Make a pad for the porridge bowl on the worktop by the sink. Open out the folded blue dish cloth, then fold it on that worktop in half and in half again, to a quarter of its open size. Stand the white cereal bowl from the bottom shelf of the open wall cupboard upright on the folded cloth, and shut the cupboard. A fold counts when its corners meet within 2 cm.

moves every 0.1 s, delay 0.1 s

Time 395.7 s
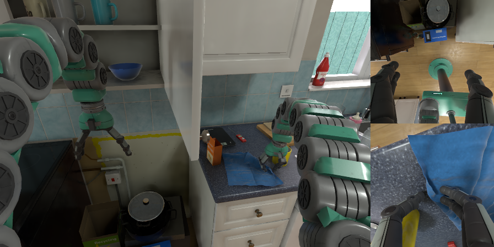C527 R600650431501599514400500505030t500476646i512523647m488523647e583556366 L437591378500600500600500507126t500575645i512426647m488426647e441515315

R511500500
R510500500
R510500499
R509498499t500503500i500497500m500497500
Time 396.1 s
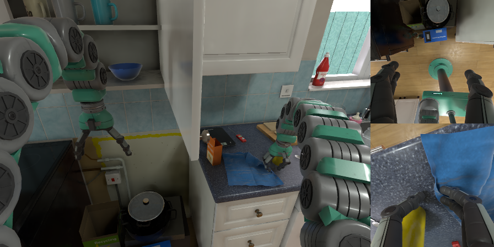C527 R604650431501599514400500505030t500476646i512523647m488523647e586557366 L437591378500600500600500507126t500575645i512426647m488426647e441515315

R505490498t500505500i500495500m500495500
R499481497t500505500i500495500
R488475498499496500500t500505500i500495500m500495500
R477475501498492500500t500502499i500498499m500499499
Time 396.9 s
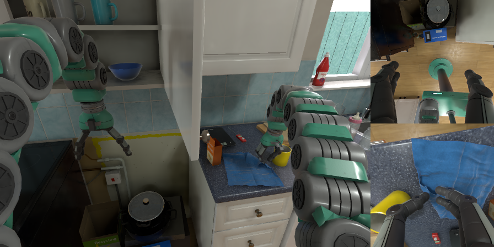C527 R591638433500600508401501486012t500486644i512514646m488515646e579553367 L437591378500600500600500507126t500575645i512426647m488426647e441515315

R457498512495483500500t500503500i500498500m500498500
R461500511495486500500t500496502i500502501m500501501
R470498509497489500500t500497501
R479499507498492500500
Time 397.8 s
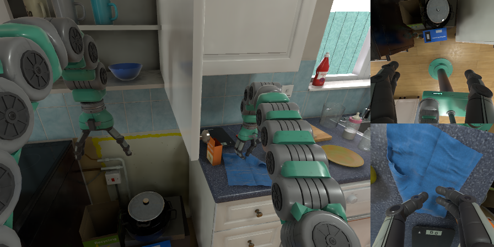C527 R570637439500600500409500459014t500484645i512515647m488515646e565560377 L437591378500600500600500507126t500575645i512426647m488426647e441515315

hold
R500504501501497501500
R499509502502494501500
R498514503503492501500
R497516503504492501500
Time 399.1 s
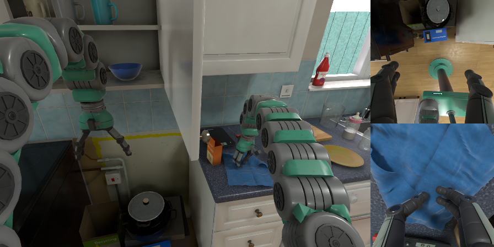C527 R569652441497600506415501447015t500483645i512515647m488515646e565563376 L437591378500600500600500507126t500575645i512426647m488426647e441515315

R503501502t500497500i500506501m500504500
R503501502t500497500i500506501
R503502502t500495500i500508501m500505500
R503502502500500501500t500497500m500503500
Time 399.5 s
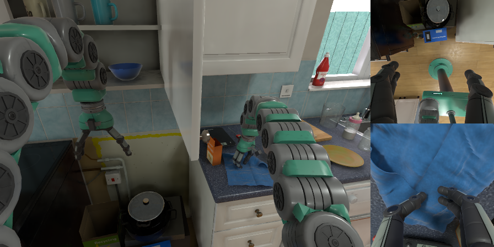C527 R570652442497600506415501447023t500479645i512519646m488519646e566564377 L437591378500600500600500507126t500575645i512426647m488426647e441515315

R503502502t500495500i500510500m500505500
R503502502500500500500t500497500i500508501m500503500
R503502501t500494500i500511500m500506500
R503501501t500496500i500509501m500504500
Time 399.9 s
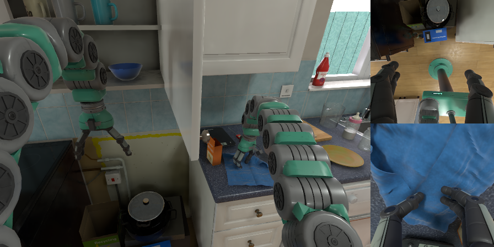C527 R571652442496600506415500447033t500475645i512526646m488524646e567565378 L437591378500600500600500507126t500575645i512426647m488426647e441515315

R503501501t500494500i500512501m500506500
R503501502t500497500i500509501m500504500
R503502502t500495500i500510501m500506500
R502502502m500504500
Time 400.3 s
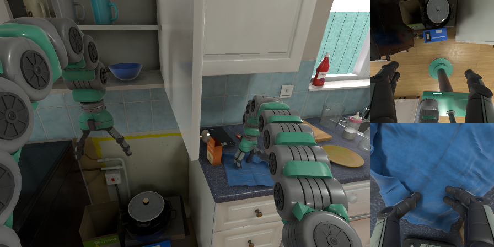C527 R572652443497600506415500447046t500469645i512534646m488530647e568566378 L437591378500600500600500507126t500575645i512426647m488426647e441515315

R502501502t500494500i500510501m500505500
R503501502t500496500i500508501
Rt500494500i500510500m500506500
R502502501t500496500i500507500m500504500
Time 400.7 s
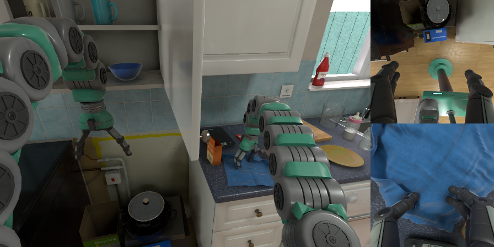C527 R573652444496600506415500447057t500464645i512541646m488535647e569567379 L437591378500600500600500507126t500575645i512426647m488426647e441515315

R503501501t500495500i500509500m500506500
R503501501i500506501m500504500
R503501501t500495500i500507501m500506500
R503501501i500504501m500504500
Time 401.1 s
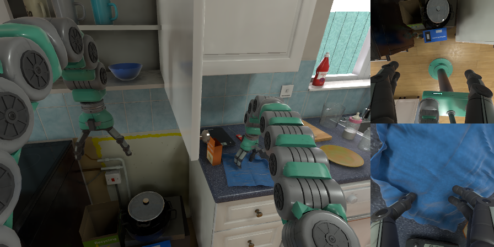C527 R574652444496600506415500447069t500458645i512548646m488541647e570567379 L437591378500600500600500507126t500575645i512426647m488426647e441515315

R503502502t500494500i500506500m500505500
R503502502t500496500i500503500
R503502502t500494500i500505500m500505500
R503501502t500496500i500503500m500504500
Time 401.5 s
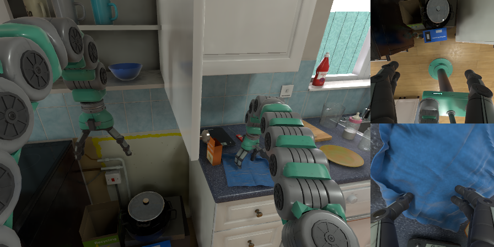C527 R575652445496600506415500447079t500453645i512553646m488546647e571568380 L437591378500600500600500507126t500575645i512426647m488426647e441515315

R502501501
Ri500499500
Ri500498501
Ri500497501
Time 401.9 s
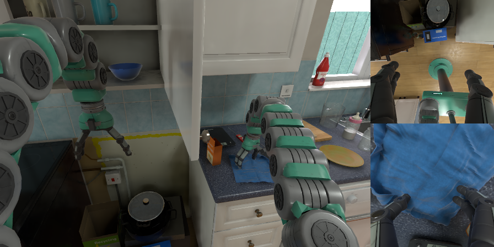C527 R576652446496600506415500447086t500449645i512556646m488549647e571569380 L437591378500600500600500507126t500575645i512426647m488426647e441515315

Ri500496501
Rt500502500i500498501m500498500
R501501501t500501500i500497500m500499500
R502501502t500499500m500501500
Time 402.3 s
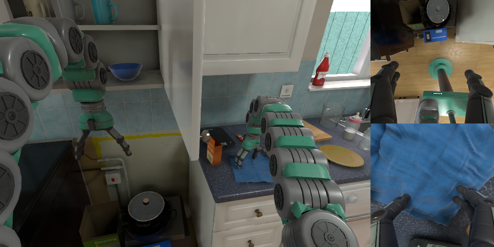C527 R576652446496600506415500447086t500449645i512555646m488549647e571569380 L437591378500600500600500507126t500575645i512426647m488426647e441515315

R503501502t500494500i500500501m500506500
R504501502t500497500i500498500m500504500
R504501502t500493500i500503500m500507500
R503501502t500498500i500498500m500501500
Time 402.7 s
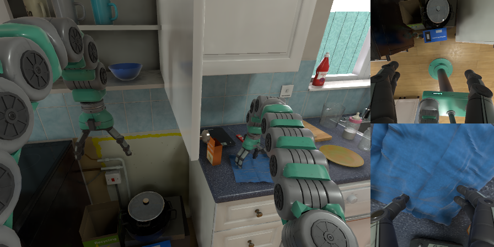C527 R577652446496600506415500447091t500446645i512556646m488552647e572569381 L437591378500600500600500507126t500575645i512426647m488426647e441515315

R503501502t500494500i500504501m500506500
R503501502t500498500i500499501m500501500
R503501502500500500500t500495500i500504501m500506500
R502501501t500497500i500500501m500501500
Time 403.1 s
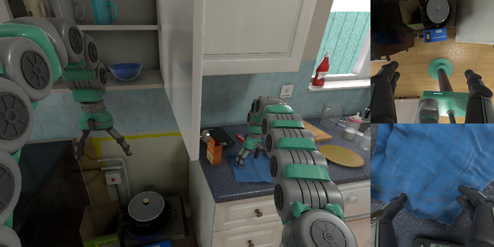C527 R578652447496600506415500447100t500441646i512560646m488557647e573570381 L437591378500600500600500507126t500575645i512426647m488426647e441515315

R503501501t500495500i500505500m500506500
R503501501i500502500m500501500
R503501501t500495500i500507500m500506500
R502500502t500496500i500503500m500502500
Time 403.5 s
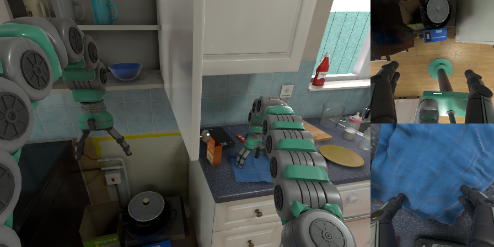C527 R580652448496600506415500447109t500436646i512564647m488561647e574572382 L437591378500600500600500507126t500575645i512426647m488426647e441515315

R503500502t500494500i500507500m500507500
R503500502t500494500i500504500m500503500
R503500502t500493499i500507499m500506499
Rt500492499i500507499m500506500
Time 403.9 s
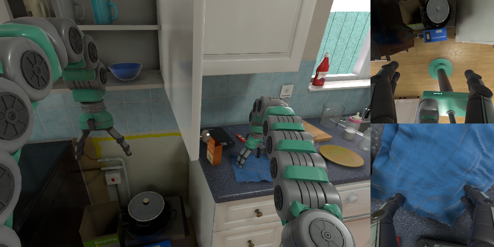C527 R581652448496600505415500447121t500431646i512571647m488567647e574572383 L437591378500600500600500507126t500575645i512426647m488426647e441515315

R504499504500500501500t500493499i500507499
R507497506499500503500t500495499i500504499
R512497508499500503500t500500499i500498501
R514499508t500503501i500495501
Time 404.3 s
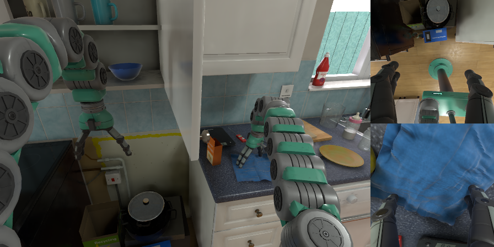C527 R582652450495600505415498447126t500422645i512578645m488573647e576575384 L437591378500600500600500507126t500575645i512426647m488426647e441515315

R509492505t500509501i500490501m500494500
R502484500502500500500t500514501i500486500m500489500
R497474495504502500500t500512500m500489499
R496466490505505499500t500509499i500490499m500490499
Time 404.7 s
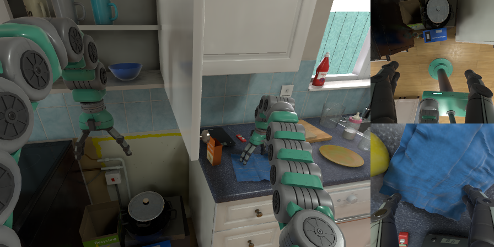C527 R586649452493600505415497447118t500431646i512567647m488567647e580579386 L437591378500600500600500507126t500575645i512426647m488426647e441515315

R499469485504509499500t500506500i500489500m500490500
R503483481502514500500t500505500i500488500m500488500
R506492478501517500500t500506500i500488500m500488500
R506493478501517500500t500507500i500488500m500489500
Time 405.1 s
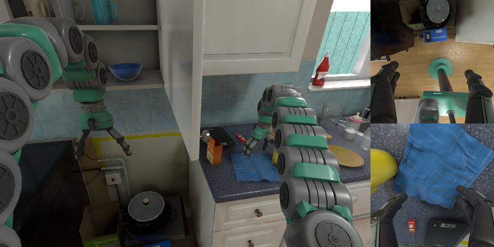C527 R586638446495599511409500458095t500442646i512553647m488553647e578562376 L437591378500600500600500507126t500575645i512426647m488426647e441515315

R506494477500517500500t500508500i500488500m500488500
R507492478500518500500t500508500i500488500m500488500
R507494479500517500500t500509500i500488500m500488500
R507494482500515500500t500509500i500488500m500488500
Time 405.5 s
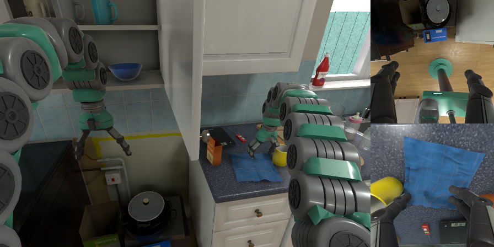C527 R588635437498599513402500482071t500450646i512539647m488539647e577552367 L437591378500600500600500507126t500575645i512426647m488426647e441515315

R505496485500512501500t500509500i500489500m500488500
R503498489500509501500t500510500i500495500m500495500
R502498494500505500500t500512500i500496500m500495500
Rt500512500
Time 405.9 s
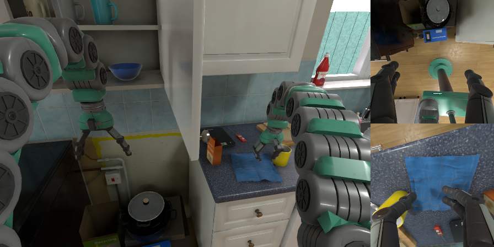C527 R590633430500599514400500500048t500462646i512526647m488526647e577547361 L437591378500600500600500507126t500575645i512426647m488426647e441515315

Rt500501500i500498500
R500499500t500507498i500492498m500493498
Rt500504500i500499500m500500499
Rt500507499i500497499m500497499
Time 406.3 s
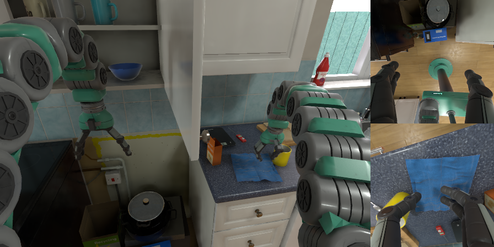C527 R591633430500599514400500501036t500470645i512523646m488523646e577546361 L437591378500600500600500507126t500575645i512426647m488426647e441515315

R497501500t500501501i500503501m500503501
R488504502500499501500
R477507504501499501500
R465510506502498502500
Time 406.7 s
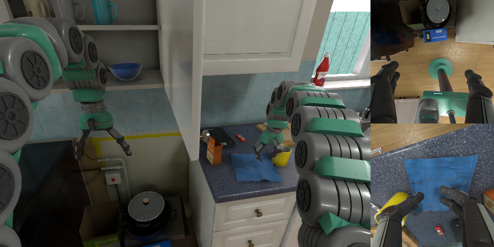C527 R589634430500599514400500501031t500475646i512523646m488523646e576547361 L437591378500600500600500507126t500575645i512426647m488426647e441515315

R455511506502497502500
R450513507502496502500t500501500
R449513508503496503500
R453513507503496503500
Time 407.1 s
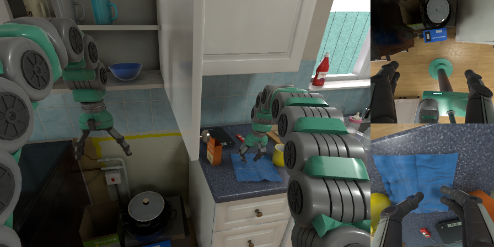C527 R572638433497599517400497497032t500474646i512524647m488524647e566548362 L437591378500600500600500507126t500575645i512426647m488426647e441515315

R459513505502497503500
R469514504502498502500
R481515503
R490515502501499501500
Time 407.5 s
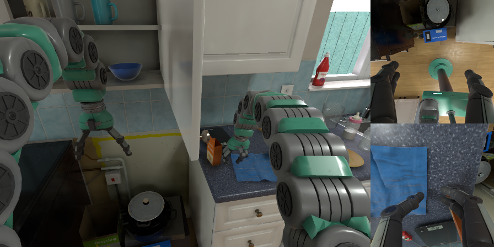C527 R555644435493598519400494492031t500475646i512524647m488524647e558550364 L437591378500600500600500507126t500575645i512426647m488426647e441515315

R496515501
R499515500
R500514500t500501500i500499500m500499500
R501508500t500505498i500496499m500497499
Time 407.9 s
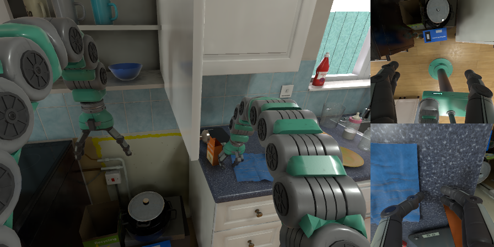C527 R552650436492598520401493491031t500475646i512524647m488524647e556553365 L437591378500600500600500507126t500575645i512426647m488426647e441515315

Rt500504500i500497500m500497500
R500502499500500501500t500503500m500498500
R500502499500499502500t500506499i500496499m500496499
Rt500511497i500492498m500492498
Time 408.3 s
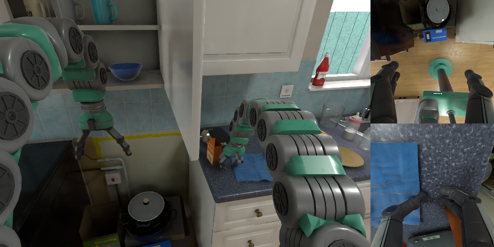C527 R552652436492597521401493492026t500478645i512521646m488521646e556554365 L437591378500600500600500507126t500575645i512426647m488426647e441515315

R499502500499500501500t500513495i500491497m500491497
Rt500509497i500493498m500492498
Rt500503500i500497500m500497500
Ri500498500m500498500
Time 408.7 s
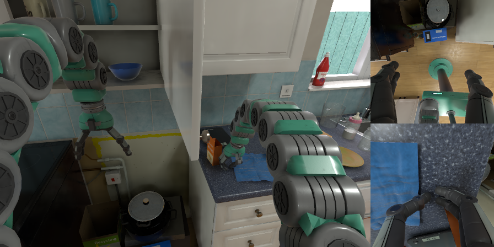C527 R552652436490598520401492491005t500490641i512513644m488513644e557555366 L437591378500600500600500507126t500575645i512426647m488426647e441515315

Rt500494504i500503503m500503503
Rt500496503i500502502m500503502
Rt500502500i500499500m500499500
Rt500509497i500494498m500493498
Rt500510496i500492497m500491497
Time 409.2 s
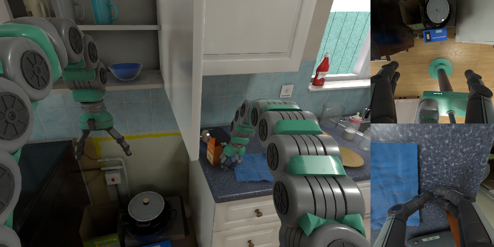C527 R552652436490597520401492491007t500488644i512512646m488513646e557554366 L437591378500600500600500507126t500575645i512426647m488426647e441515315

Rt500508497
Ri500495499m500495499
R500501500t500492504i500506503m500505503
Rt500497504i500501503m500501503
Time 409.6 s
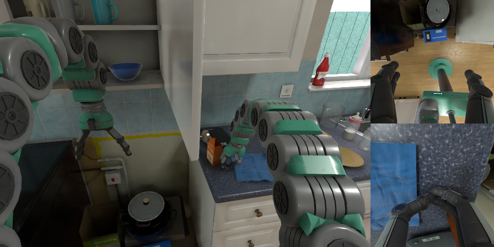C527 R552652436490597520401492491000t500497641i512506643m488506644e557555366 L437591378500600500600500507126t500575645i512426647m488426647e441515315

R500502499m500499502
Rt500502502m500496501
R500503500t500503501i500498502m500495500
Rt500504500m500495500
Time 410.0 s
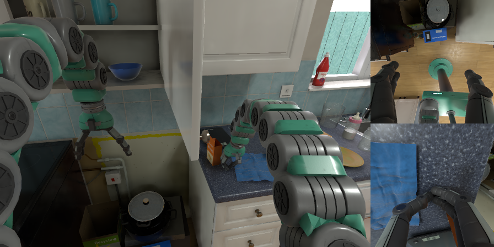C527 R552652436490597520401492491000t500494645i512506645m488507647e557554366 L437591378500600500600500507126t500575645i512426647m488426647e441515315

Rt500505500i500497501m500494500
Ri500496500
Ri500495500
Rt500506497i500497499m500494497
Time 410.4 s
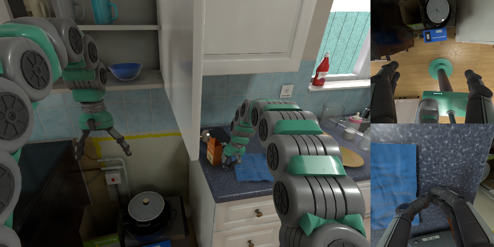C527 R552652436490598520401492491000t500496647i512505647m488504648e557554366 L437591378500600500600500507126t500575645i512426647m488426647e441515315

Rt500514493i500491496m500488494
Rt500521487i500485492m500482490
R501505500t500524485i500482491m500479489
Rm500480489
R501503500
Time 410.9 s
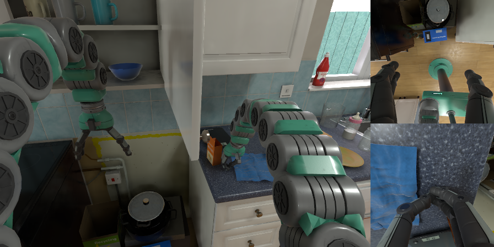C527 R552652436490598520401491491000t500500644i512503645m488502647e557554366 L437591378500600500600500507126t500575645i512426647m488426647e441515315

R501501500
R502498500
R503496500
R505492500
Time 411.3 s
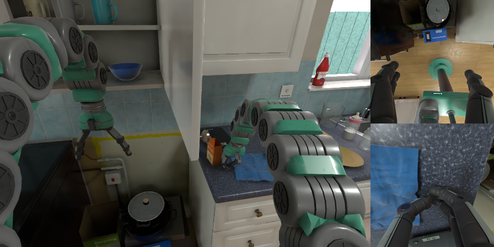C527 R552652436490598520401492491000t500501644i512502645m488501647e558554366 L437591378500600500600500507126t500575645i512426647m488426647e441515315

R506490500t500514492i500489495m500486493
R507488501t500509495i500493497m500490495
R507486501t500512494i500491496m500488494
R506489501t500515492i500489495m500486493
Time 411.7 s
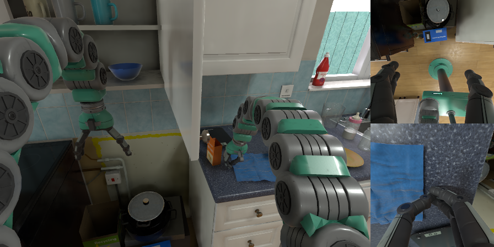C527 R554648436490597520401492491000t500500645i512502646m488501647e559552365 L437591378500600500600500507126t500575645i512426647m488426647e441515315

Rt500517490i500487494m500485492
Rt500495501i500502501m500503500
hold
Rm500502499
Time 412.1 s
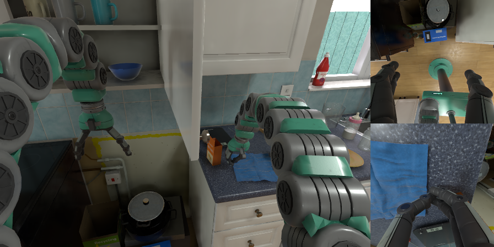C527 R556645436490597520401492491000t500499645i512503646m488502647e560551364 L437591378500600500600500507126t500575645i512426647m488426647e441515315

Rt500498500i500501500
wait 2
Rt500499500
Ri500501500
Ri500501500
Rt500499500i500501500m500499500
Rt500500499i500500501
Ri500500501
Ri500500501
Ri500501500
R501500500t500498500i500503500m500502500
R504501501498502499500t500489502i500512501m500512501
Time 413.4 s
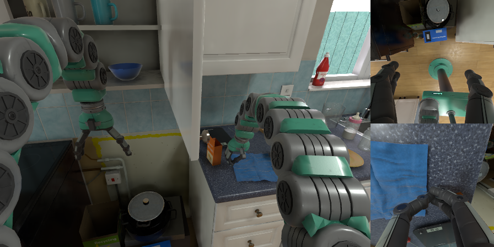C527 R556645436490597520401492491000t500496644i512503646m488503646e560551364 L437591378500600500600500507126t500575645i512426647m488426647e441515315

R505501501497503498500t500477502i500523502m500519501
R503501501t500475501i500525501m500525501
Rt500483500i500517500m500518500
hold
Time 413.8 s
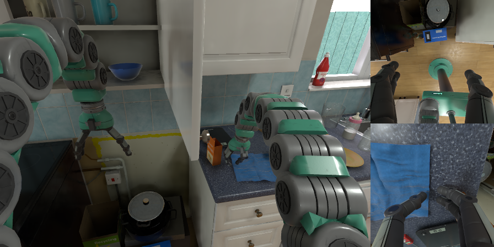C527 R557645436492598518400493494027t500476646i512521647m488519647e560552366 L437591378500600500600500507126t500575645i512426647m488426647e441515315

Rt500498500
hold
hold
Rt500501500i500499500m500499500
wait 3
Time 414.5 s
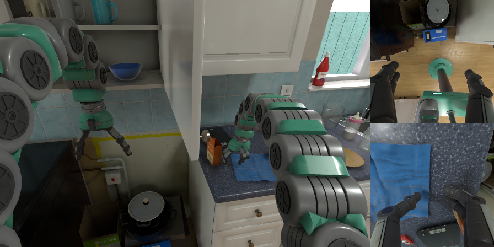C527 R557646436492598518400493494042t500470646i512529647m488529647e560552366 L437591378500600500600500507126t500575645i512426647m488426647e441515315

hold
R502501500500501500500
R505502501498502499500
R506506502497503498500
R506510502497503498500
R505513501498503498500
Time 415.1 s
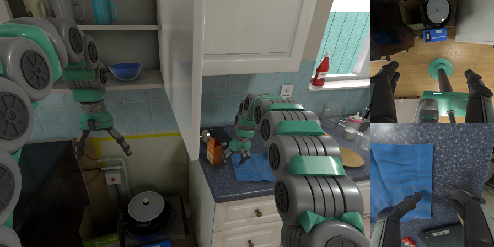C527 R559647437494599515400495497042t500470646i512529647m488529647e560553367 L437591378500600500600500507126t500575645i512426647m488426647e441515315

R503514500
R500511500t500501500i500498500m500498500
R500506500t500506499i500495499m500495499
Rt500504500m500496500
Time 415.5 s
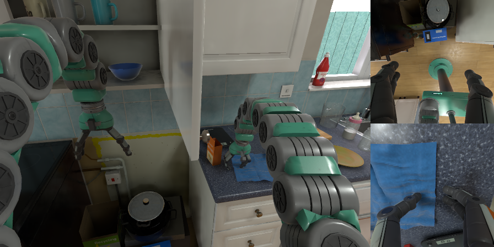C527 R560652437496599514400496499041t500470645i512528647m488528647e560557369 L437591378500600500600500507126t500575645i512426647m488426647e441515315

R500502500500500501500t500504499m500497499
Rt500508498i500493498m500494498
Rt500513496i500490497m500490497
R499501500500499502500i500491498
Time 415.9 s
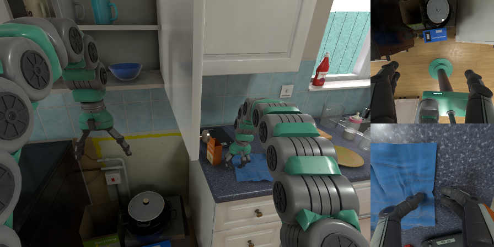C527 R560652437496599514400496499028t500477644i512522645m488522645e560557369 L437591378500600500600500507126t500575645i512426647m488426647e441515315

Rt500508498i500493499m500493499
Rt500501501i500497501m500498501
Rt500497502i500501501m500501501
Rt500498502i500500501m500500501
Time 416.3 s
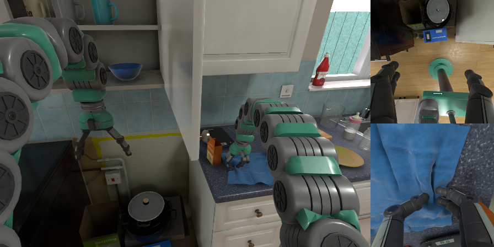C527 R560652437494599514400494499012t500485642i512515645m488515645e561557369 L437591378500600500600500507126t500575645i512426647m488426647e441515315

Rt500500501
hold
Ri500499500m500499500
Rt500501500m500498500
R501501500i500498500
Rt500501500
R500502500t500502500m500499500
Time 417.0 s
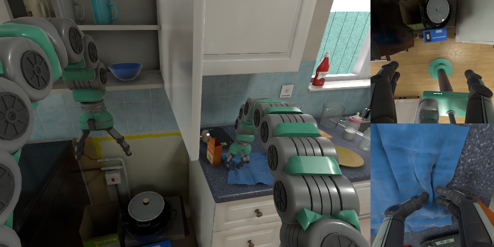C527 R560652437494599514400494499012t500485643i512514645m488513645e561557369 L437591378500600500600500507126t500575645i512426647m488426647e441515315

Rt500503500i500498500m500498500
Rt500504499i500497499m500497499
Rt500505498i500496499m500496499
R500502500t500506498i500495499m500495499
